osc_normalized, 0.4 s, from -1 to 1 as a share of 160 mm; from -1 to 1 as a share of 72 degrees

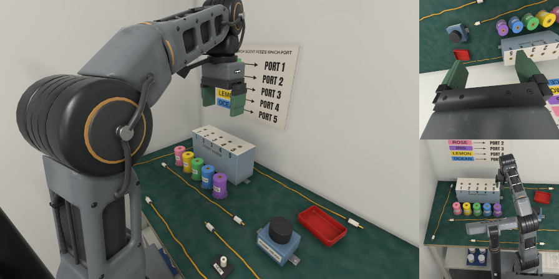R 408 136 384, 0 0 -100, 0 100 0, 94. Base. Camera 94 -206 530, 55 69 -47, 78 -63 -2

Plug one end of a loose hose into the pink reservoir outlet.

[-0.162, 0.185, -0.263, 0.005, 0.008, 0.194, -0.06, 0.000, 0.000, 0.000]
